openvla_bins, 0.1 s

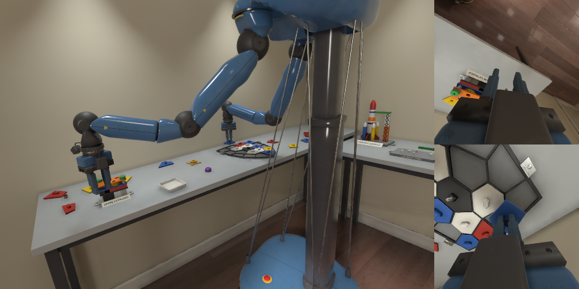R 82 -28 1524, 8 96 26, -99 9 -5, 12. L -394 148 779, 7 96 27, -58 26 -77, 34. Base. Camera 445, -8 -96 -26

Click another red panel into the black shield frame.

128 128 128 128 128 128 0 128 128 128 128 128 128 91 134 150 120
